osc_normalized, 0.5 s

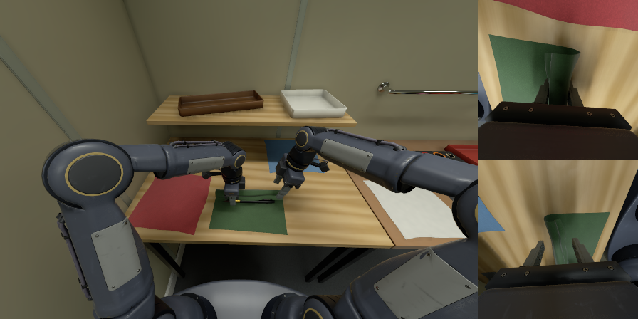R 416 -144 84, 1 25 -97, -100 3 0, 57. L 419 24 14, 0 1 -100, 100 -2 0, 31. Base. Head 0 42. Camera 56 -1 549, 74 0 -67, 0 -100 0

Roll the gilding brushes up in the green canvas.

[0.012, 0.204, -0.039, -0.323, 0.014, 0.004, 0.02, 0.001, 0.002, 0.000, 0.000, 0.000, 0.000, 0.49, 0.000, 0.000, 0.000, 0.000, 0.000]
